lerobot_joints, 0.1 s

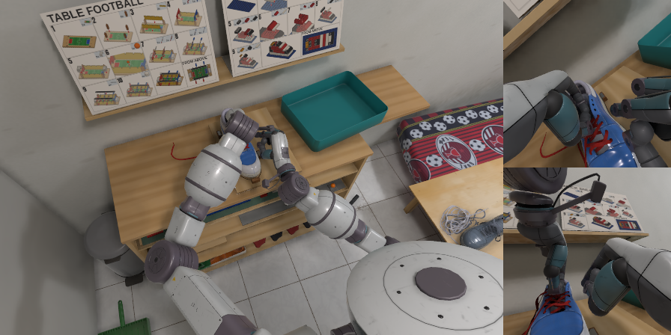R joints 59 16 -36 111 -43 -52 93, 853 -26 900, 87 29 -40, 50 -50 71, 0, tips 30 55 100, 26 60 154, 8 54 93. L joints 97 25 -53 93 31 -83 43, 904 40 882, 12 1 -99, -99 10 -12, 0, tips 24 -49 133, 28 -65 135, 9 -54 83. Torso joints 315. Base. Camera 176 271 1826, 51 -20 -84, -37 -93 0
{"right_j1.pos": 58.8, "right_j2.pos": 16.3, "right_j3.pos": -36.0, "right_j4.pos": 111.0, "right_j5.pos": -43.0, "right_j6.pos": -52.1, "right_j7.pos": 93.1, "right_grip.pos": 0, "right_thumb_x.pos": 30.0, "right_thumb_y.pos": 54.7, "right_thumb_z.pos": 99.7, "right_index_x.pos": 25.8, "right_index_y.pos": 59.6, "right_index_z.pos": 153.6, "right_middle_x.pos": 8.2, "right_middle_y.pos": 54.4, "right_middle_z.pos": 92.8, "left_j1.pos": 96.5, "left_j2.pos": 24.7, "left_j3.pos": -53.1, "left_j4.pos": 92.6, "left_j5.pos": 31.5, "left_j6.pos": -82.6, "left_j7.pos": 42.9, "left_grip.pos": 0, "left_thumb_x.pos": 24.2, "left_thumb_y.pos": -49.1, "left_thumb_z.pos": 133.0, "left_index_x.pos": 27.8, "left_index_y.pos": -64.7, "left_index_z.pos": 135.1, "left_middle_x.pos": 8.8, "left_middle_y.pos": -54.5, "left_middle_z.pos": 83.0, "t1.pos": 315.4, "forward.pos": 0.0, "left.pos": 0.0, "turn_left.pos": 0.0}

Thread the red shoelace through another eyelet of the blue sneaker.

{"right_j1.pos": 58.7, "right_j2.pos": 16.3, "right_j3.pos": -36.0, "right_j4.pos": 111.0, "right_j5.pos": -43.1, "right_j6.pos": -52.1, "right_j7.pos": 93.2, "right_grip.pos": 0, "right_thumb_x.pos": 30.1, "right_thumb_y.pos": 54.8, "right_thumb_z.pos": 99.4, "right_index_x.pos": 25.8, "right_index_y.pos": 59.3, "right_index_z.pos": 153.8, "right_middle_x.pos": 8.2, "right_middle_y.pos": 54.4, "right_middle_z.pos": 92.8, "left_j1.pos": 97.2, "left_j2.pos": 25.1, "left_j3.pos": -53.5, "left_j4.pos": 93.1, "left_j5.pos": 32.2, "left_j6.pos": -82.9, "left_j7.pos": 43.4, "left_grip.pos": 0, "left_thumb_x.pos": 25.4, "left_thumb_y.pos": -56.4, "left_thumb_z.pos": 129.0, "left_index_x.pos": 29.1, "left_index_y.pos": -57.8, "left_index_z.pos": 131.2, "left_middle_x.pos": 8.8, "left_middle_y.pos": -54.4, "left_middle_z.pos": 80.3, "t1.pos": 316.0, "forward.pos": 0.2, "left.pos": 0.0, "turn_left.pos": 0.0}
